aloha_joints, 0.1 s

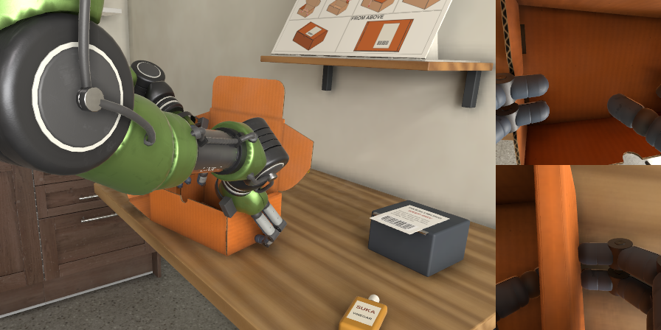R joints -10 -13 91 46 -51 70, 472 -105 809, 51 -1 -86, -4 -100 -2, 5, tips 0 -14 127, 12 7 129, -12 7 129. L joints -4 -1 91 55 -85 84, 467 67 870, 11 -26 -96, -9 -96 25, 43, tips 0 31 129, 12 -30 131, -12 -29 131. Torso joints 737. Base. Camera -99 -521 1135, 76 60 -26, 63 -78 3
[-0.075, -0.021, 1.592, 0.955, -1.483, 1.475, 0.34, 0.000, 0.031, 0.129, 0.012, -0.030, 0.131, -0.012, -0.029, 0.131, -0.170, -0.219, 1.589, 0.804, -0.884, 1.219, 0.04, 0.000, -0.014, 0.127, 0.012, 0.007, 0.129, -0.012, 0.007, 0.129, 0.737, 0.000, 0.000, 0.000]

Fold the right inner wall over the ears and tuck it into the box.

[-0.065, -0.028, 1.573, 0.976, -1.472, 1.464, 0.36, 0.000, 0.031, 0.129, 0.012, -0.031, 0.131, -0.012, -0.032, 0.132, -0.191, -0.219, 1.544, 0.811, -0.811, 1.183, 0.00, 0.000, -0.009, 0.124, 0.012, 0.002, 0.127, -0.012, 0.002, 0.127, 0.734, 0.000, 0.000, 0.000]
